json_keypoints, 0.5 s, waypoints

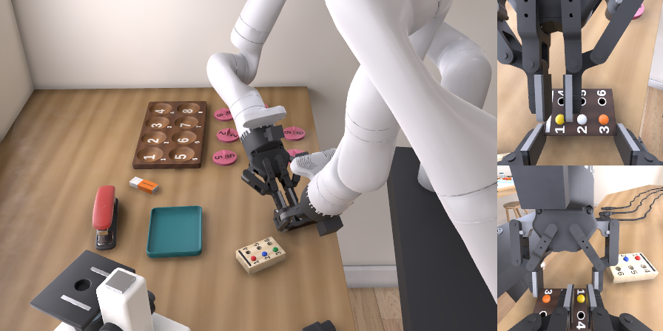R 397 -92 51, -44 77 -47, 87 50 0, 14. L 358 -65 22, 27 -48 -84, -87 -50 0, 74. Camera 352 754 733, 11 -81 -58, -99 -13 -1
{"right": {"points": [449.6, -184.3, 107.6, 381.9, -101.0, 51.3, 411.6, -83.9, 51.2]}, "left": {"points": [325.6, -7.2, 122.2, 317.4, -88.0, 22.0, 399.0, -41.2, 21.8]}}

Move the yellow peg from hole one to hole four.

{"right": {"points": [445.6, -176.8, 95.2, 378.2, -93.4, 38.6, 408.0, -76.5, 38.5]}, "left": {"points": [325.2, -6.7, 117.7, 320.8, -84.4, 17.1, 394.0, -42.4, 16.9]}}
